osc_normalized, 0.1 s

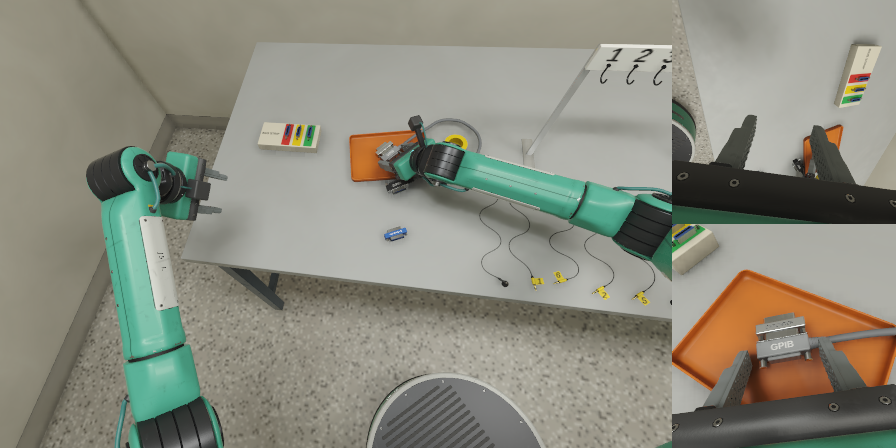R 768 -290 25, 74 3 -67, 8 -100 5, 70. L 803 137 214, 19 -39 -90, 62 -67 42, 56. Camera 350 78 792, 40 -16 -90, -54 -84 -9

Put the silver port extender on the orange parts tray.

[-0.001, 0.001, 0.003, 0.000, 0.000, 0.000, -0.27, 0.000, 0.000, 0.000, 0.000, 0.000, 0.000, -0.02]
